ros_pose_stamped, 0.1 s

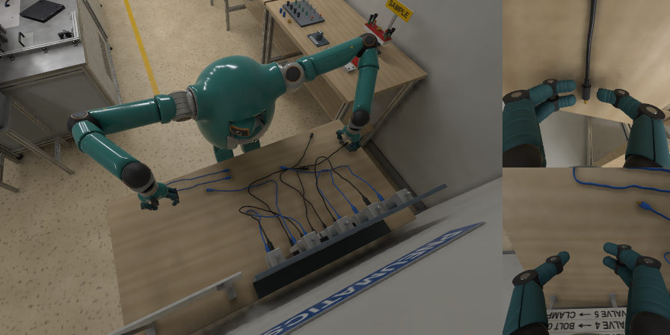R 345 -421 176, 1 0 -100, 0 100 0, 50, tips 0 -34 146, 12 33 147, -12 33 147. L 316 467 14, -5 16 -99, -97 -26 0, 27, tips 0 23 130, 12 -21 131, -12 -21 131. Base. Camera 713 -250 974, -42 20 -88, 40 92 2
right_pose: {position: {x: 0.3449, y: -0.4206, z: 0.1761}, orientation: {x: 0.000, y: 1.000, z: -0.002, w: 0.004}}
right_gripper: {position: 0.0498}
right_thumb: {thumb_x: 0.0000, thumb_y: -0.0338, thumb_z: 0.1456}
right_index: {index_x: 0.0115, index_y: 0.0330, index_z: 0.1466}
right_middle: {middle_x: -0.0115, middle_y: 0.0331, middle_z: 0.1466}
left_pose: {position: {x: 0.3162, y: 0.4675, z: 0.0138}, orientation: {x: -0.791, y: 0.606, z: 0.068, w: 0.051}}
left_gripper: {position: 0.0268}
left_thumb: {thumb_x: 0.0000, thumb_y: 0.0227, thumb_z: 0.1297}
left_index: {index_x: 0.0115, index_y: -0.0213, index_z: 0.1309}
left_middle: {middle_x: -0.0115, middle_y: -0.0212, middle_z: 0.1306}
base: {forward: 0.0000, left: 0.0000, turn_left: 0.000}

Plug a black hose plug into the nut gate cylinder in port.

right_gripper: {position: 0.0504}
right_thumb: {thumb_x: 0.0000, thumb_y: -0.0341, thumb_z: 0.1456}
right_index: {index_x: 0.0115, index_y: 0.0334, index_z: 0.1467}
right_middle: {middle_x: -0.0115, middle_y: 0.0334, middle_z: 0.1467}
left_pose: {position: {x: 0.3162, y: 0.4675, z: 0.0079}, orientation: {x: -0.791, y: 0.606, z: 0.068, w: 0.051}}
left_gripper: {position: 0.0267}
left_thumb: {thumb_x: 0.0000, thumb_y: 0.0226, thumb_z: 0.1298}
left_index: {index_x: 0.0115, index_y: -0.0212, index_z: 0.1310}
left_middle: {middle_x: -0.0115, middle_y: -0.0214, middle_z: 0.1306}
base: {forward: 0.0000, left: -0.0002, turn_left: 0.000}
